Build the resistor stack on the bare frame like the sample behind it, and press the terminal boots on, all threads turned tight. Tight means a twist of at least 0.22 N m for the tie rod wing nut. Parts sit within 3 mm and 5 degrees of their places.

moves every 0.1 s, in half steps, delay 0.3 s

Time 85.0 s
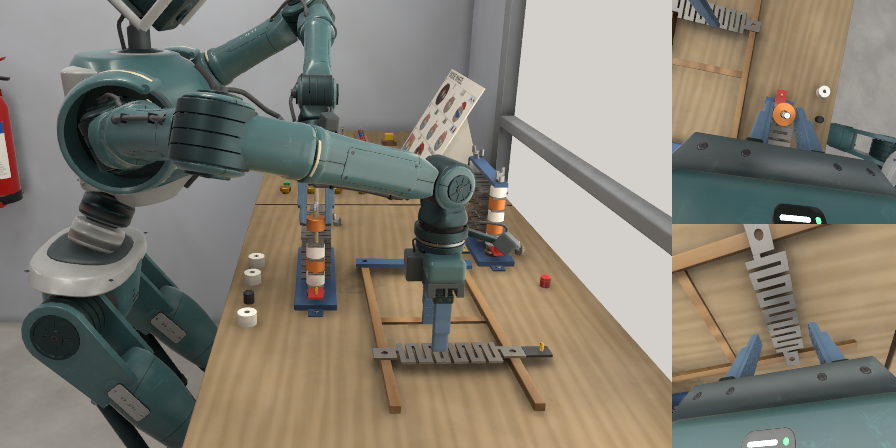C520 R539619448501600500504500400066e471544421 L495596493501587450400500498029e489519590

hold
hold
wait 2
Le511518509
Le521538519
Le527554524
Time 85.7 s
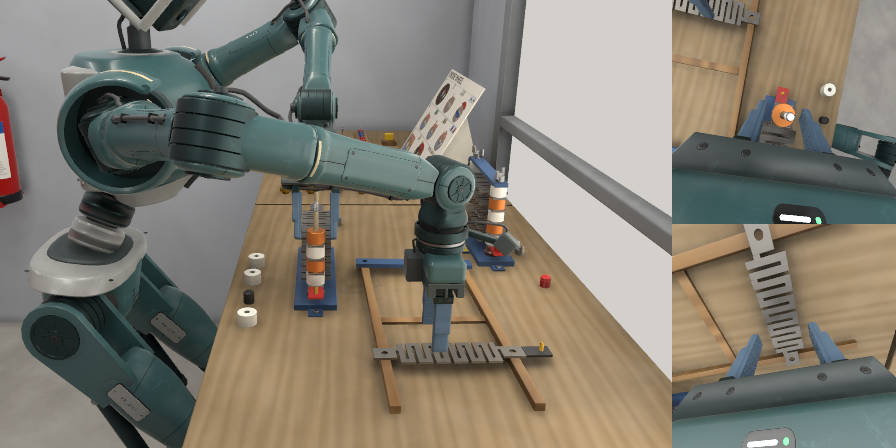C520 R539619448501600500504500400066e471544421 L495601493501587450400499498046e490521588

Le527562521
L500502500e524564519
L500502500500498500500e520568516
L500498503e518568516
L499486514e510544523
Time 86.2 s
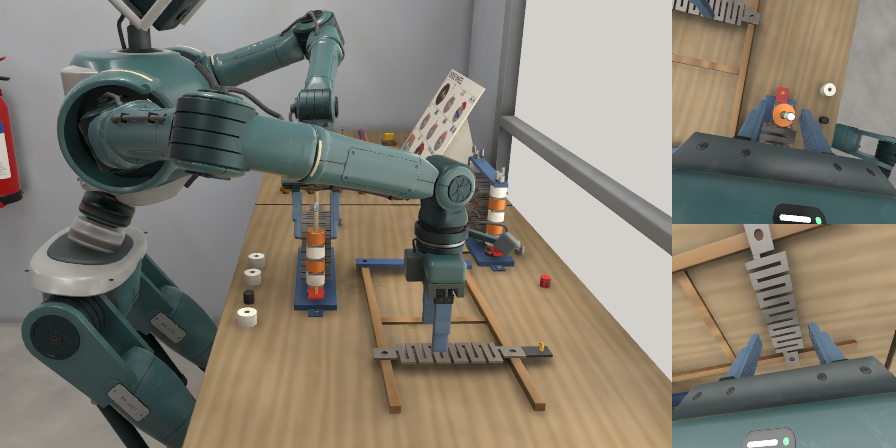C520 R539619448501600500504500400066e471544421 L495601493501587450400500498046e495531592

L496472528e501508534
L489462543
L479460552
L459472552
L440490547
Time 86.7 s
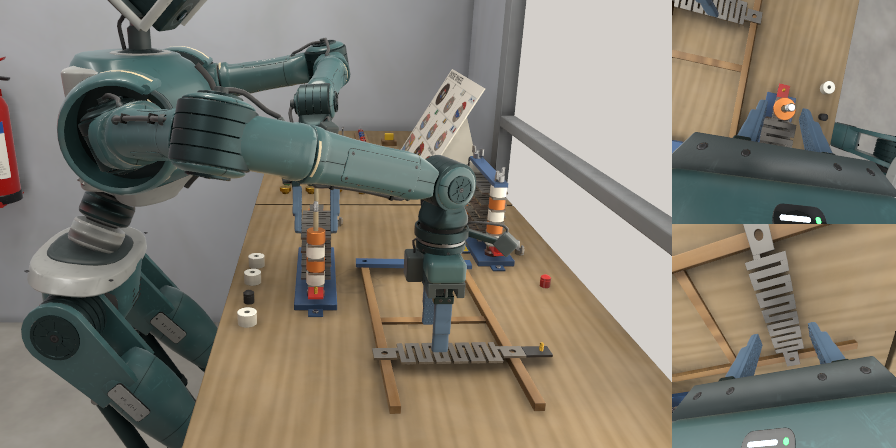C520 R539619448501600500504500400066e471544421 L495598496501586450400500497046e498543598

L428512540
L426532533
L436556521
L448578508
L457588499500500500500
